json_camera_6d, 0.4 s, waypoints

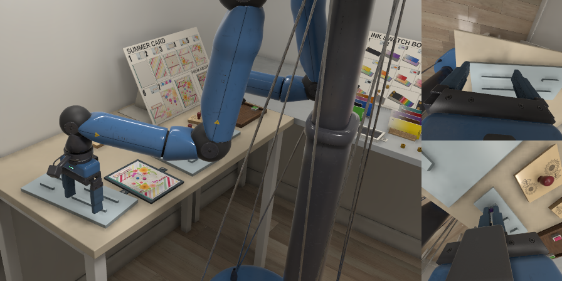R 11 -15 1656, -5 88 48, -41 -45 79, 9. L -327 151 1236, -5 88 47, -80 -32 51, 94. Base. Camera 810, 5 -88 -48
{"right": {"position": [0.011, -0.015, 1.656], "rotation": [-0.911, 0.152, -0.383, -0.409, -0.453, 0.792], "gripper": 0.009}, "left": {"position": [-0.327, 0.151, 1.236], "rotation": [-0.597, 0.356, -0.719, -0.801, -0.317, 0.508], "gripper": 0.094}, "base": [0.000, 0.000, 0.000]}

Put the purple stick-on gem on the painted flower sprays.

{"right": {"position": [0.002, -0.037, 1.633], "rotation": [-0.911, 0.152, -0.383, -0.409, -0.453, 0.792], "gripper": 0.009}, "left": {"position": [-0.327, 0.151, 1.237], "rotation": [-0.590, 0.361, -0.722, -0.805, -0.321, 0.498], "gripper": 0.094}, "base": [0.000, 0.000, 0.000]}
